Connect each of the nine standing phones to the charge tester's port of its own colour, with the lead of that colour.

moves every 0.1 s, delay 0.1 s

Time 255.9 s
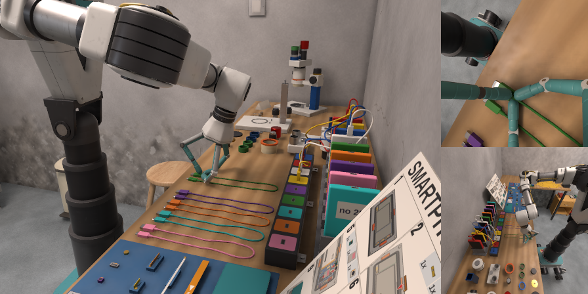C522 R486609459468594509590533473005t500490664i506503667m491503667e475511373

R497498500
R497497501
R498496501t500501501
R499493501t500501501
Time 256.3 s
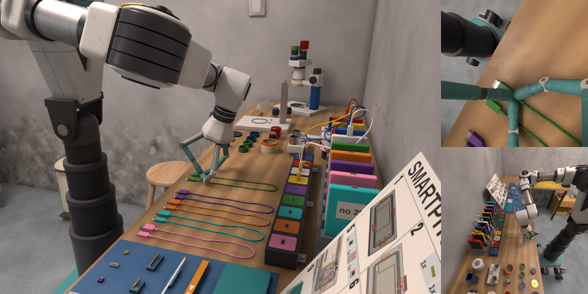C522 R485609459467594509590534474003t500492664i506502668m492503667e475511372

R500489501
R500485501t500502500i493497496m507498496
R499482501
R499479501
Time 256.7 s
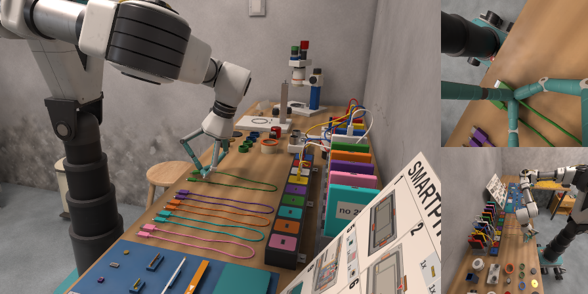C522 R485605459467594509590534474002t500492665i506502668m492503667e475509372

R499477501e500485496
R499476501
R500480501
hold
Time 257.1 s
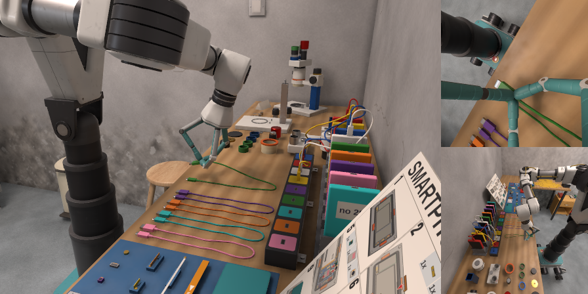C522 R485597459468594509590534473002t500493665i506502668m492503667e475504371

hold
hold
hold
R506492495499500496500t500504498i490495494m510496494
R514485488498500492500t500506497i487494492m512495493
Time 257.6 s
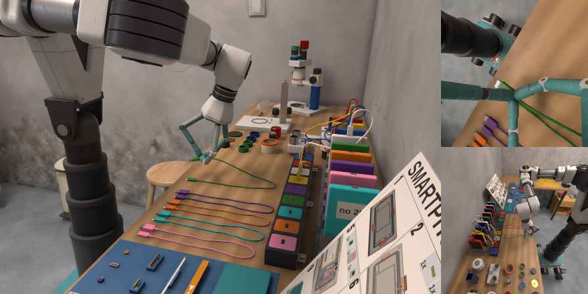C522 R486596458468594509591533473002t500493665i506502668m492503667e475503370

R523477479497501486500
R528474473496501482500i487494492m513495493
R531475470496501480500t500504498
R532478470496501479500
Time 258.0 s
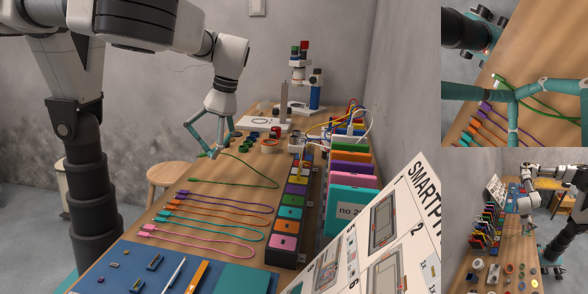C522 R494589451484598506594517472000t500495663i506501668m492502667e471495363

R532483471495501479500e483485479
R531487472495501479500e482489479
R531490472495501479500e482494480
R530492472496502479500e481500480
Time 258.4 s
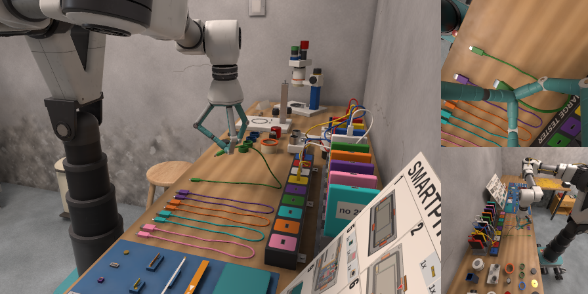C522 R509583439511599500595489470000t500495663i506501668m492502667e465491357

R529494473496502478500
R530495473495501478500
R529496473495501478500
R529498473495501479500
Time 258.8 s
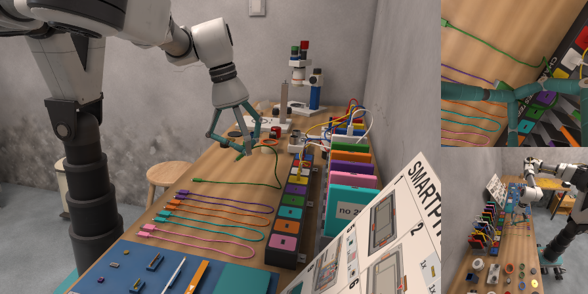C522 R520581430533594496590467470000t500495663i506501668m492502667e459494351

R529499473496501479500e482516486
R530500473495501478500e482517486
R530503473495501478500e482520487
R529506473495501478500e483524489
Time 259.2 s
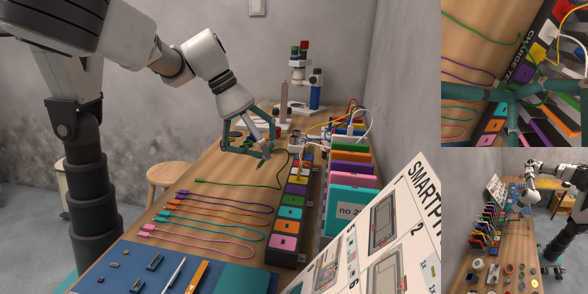C522 R531581420555583490578445471000t500495663i506501668m492502667e454499346

R526509476496501480500
R523510479497501483500
R517511485497501487500
R511512490498500491500
